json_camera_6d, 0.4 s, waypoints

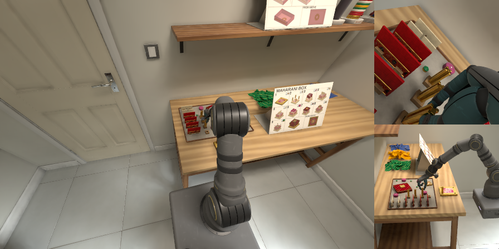R 127 -29 831, 0 66 75, -20 -73 65, 3, tips 13 26 105, 14 48 106, 5 36 61. Base. Camera 680, 0 -67 -75
{"arm": {"position": [0.127, -0.029, 0.831], "rotation": [-0.981, 0.147, -0.131, -0.196, -0.733, 0.651], "gripper": 0.003, "thumb": [0.013, 0.026, 0.105], "index": [0.014, 0.048, 0.106], "middle": [0.005, 0.036, 0.061]}, "base": [0.000, 0.000, 0.000]}

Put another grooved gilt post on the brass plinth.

{"arm": {"position": [0.188, -0.008, 0.782], "rotation": [-0.980, 0.147, -0.131, -0.197, -0.733, 0.651], "gripper": 0.000, "thumb": [0.014, 0.037, 0.101], "index": [0.015, 0.039, 0.103], "middle": [0.005, 0.036, 0.057]}, "base": [0.000, 0.000, 0.000]}
